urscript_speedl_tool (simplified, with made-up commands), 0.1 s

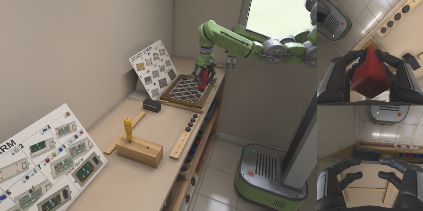R 514 606 1377, 0 100 0, -35 0 -94, 36, tips 18 -26 131, 18 26 131, -18 26 131, -18 -26 131. L 219 486 942, -1 100 0, -94 -1 -33, 20, tips 20 18 145, 18 -18 144, -18 -16 145, -18 17 144. Base. Camera 676, -2 56 83, 100 3 0

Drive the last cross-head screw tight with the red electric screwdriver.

right: speedl(in_tool([0.000, 0.000, 0.000, 0.00, 0.00, 0.00]), a=5)
right: rq_move(183)
right: set_thumb([0.000, 0.000, 0.000])
right: set_index([0.000, 0.000, 0.000])
right: set_middle([0.000, 0.000, 0.000])
right: set_ring([0.000, 0.000, 0.000])
left: speedl(in_tool([0.007, 0.000, 0.007, 0.00, 0.00, 0.00]), a=5)
left: rq_move(245)
left: set_thumb([0.000, 0.000, 0.000])
left: set_index([0.000, 0.000, 0.000])
left: set_middle([0.000, 0.000, 0.000])
left: set_ring([0.000, 0.000, 0.000])
set_base([0.000, 0.000, 0.00])
